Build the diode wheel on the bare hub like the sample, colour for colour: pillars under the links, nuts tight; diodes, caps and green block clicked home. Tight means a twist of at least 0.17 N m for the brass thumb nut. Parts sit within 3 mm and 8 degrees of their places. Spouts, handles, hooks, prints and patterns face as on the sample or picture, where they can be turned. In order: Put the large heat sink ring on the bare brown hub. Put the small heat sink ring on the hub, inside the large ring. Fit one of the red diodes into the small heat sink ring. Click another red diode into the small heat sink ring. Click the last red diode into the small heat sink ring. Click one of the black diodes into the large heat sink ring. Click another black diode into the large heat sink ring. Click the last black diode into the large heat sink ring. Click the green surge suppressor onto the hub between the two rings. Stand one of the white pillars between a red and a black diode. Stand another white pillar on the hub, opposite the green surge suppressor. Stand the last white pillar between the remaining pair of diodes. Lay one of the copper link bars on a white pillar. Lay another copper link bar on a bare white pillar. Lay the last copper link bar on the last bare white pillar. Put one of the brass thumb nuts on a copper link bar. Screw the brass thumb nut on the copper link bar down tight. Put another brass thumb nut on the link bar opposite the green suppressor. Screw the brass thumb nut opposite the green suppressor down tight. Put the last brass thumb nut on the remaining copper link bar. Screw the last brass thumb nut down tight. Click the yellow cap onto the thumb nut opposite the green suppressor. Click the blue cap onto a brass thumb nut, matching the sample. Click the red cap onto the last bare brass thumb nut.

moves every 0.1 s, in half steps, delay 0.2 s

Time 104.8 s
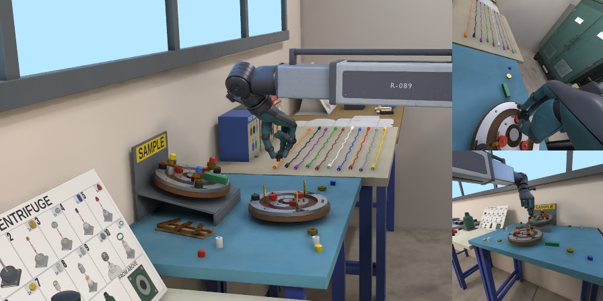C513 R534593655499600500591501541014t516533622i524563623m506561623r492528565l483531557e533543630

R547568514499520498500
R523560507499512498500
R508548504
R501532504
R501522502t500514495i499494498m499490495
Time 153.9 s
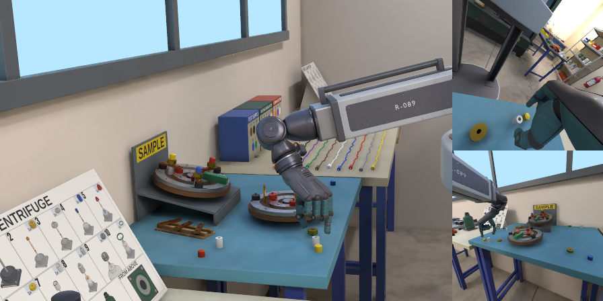C513 R545620588500600500569500428027t515516622i515579623m507537587r491531578l482532570e547565606

Rt500506500i500496500
Rt500506500i500497500
Rt500501499i500493499m500499499r500500499
Rt500500499i500499500m499500500
Rt501500500i500500499
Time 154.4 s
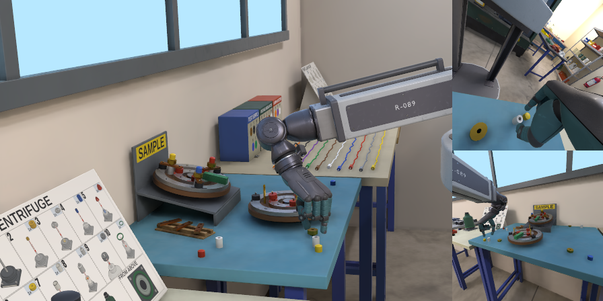C513 R545620588500600500569500428012t515525622i515568623m507537587r491531578l482532570e547566606

Rt501505499i501497499m500500499l500500499
Rt501510498i501491498m501498496r500499496l501499497
R498506501t500512497i501490498l502499496
R498512501t500508498i501493499m500498496r500499496l502499496
R498518501m500498496r500499496l502500496
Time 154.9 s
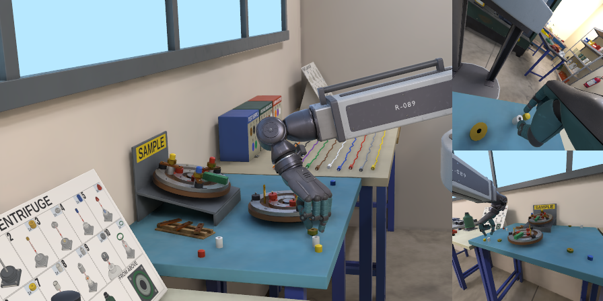C513 R544620588500600500569500428001t516531620i516560621m506535584r492531576l482532568e547566606

R501522502498500501500t499491503i498513502m500502504r500501503l499501505
R501520502i498512502r500501503l499502506
R499516503
R499512503r500500501l500501502
hold
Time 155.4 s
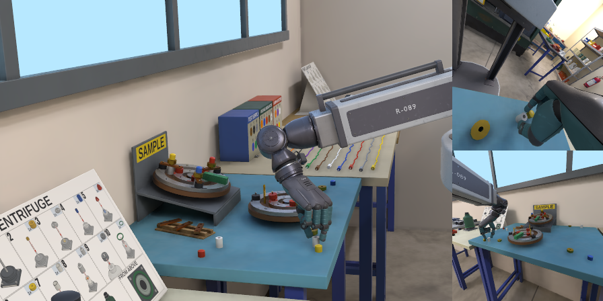C513 R544625588500600499569500428007t515529622i515566622m507536586r492531577l482532569e547569606

R499502503
hold
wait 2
Rt500504500
Rt500506500i500499500
hold
